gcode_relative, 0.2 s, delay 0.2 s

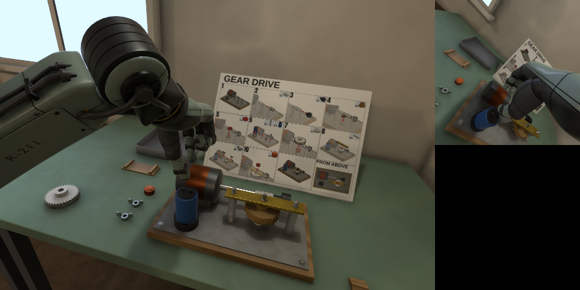R 397 -468 154, 11 -17 -98, 96 -25 16, 42, tips 19 26 149, 31 88 150, 8 87 150, -13 48 79. Camera -3 -504 410, 88 -4 -47, -1 -100 7

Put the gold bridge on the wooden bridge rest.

G91 G1 X-7.5 Y-29.2 Z-0.6 A1.0 B0.8 C0.1 S35.5
M100 (thumb) -0.6 0.0 0.4
M100 (index) 0.0 -1.3 0.0
